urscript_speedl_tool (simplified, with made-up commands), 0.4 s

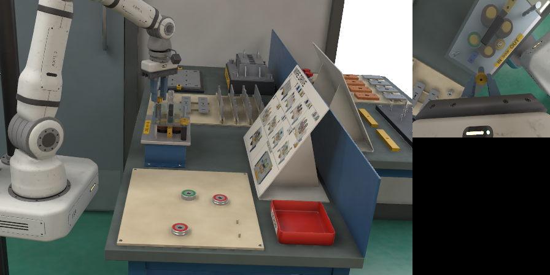R -118 549 1644, 0 100 0, -73 0 -68, 25. Base. Camera 685, 2 38 92, 100 -6 0

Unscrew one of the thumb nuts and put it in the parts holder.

speedl(in_tool([0.000, 0.000, -0.002, 0.02, 0.00, -2.17]), a=5)
rq_move(255)
set_base([0.000, 0.000, 0.000])
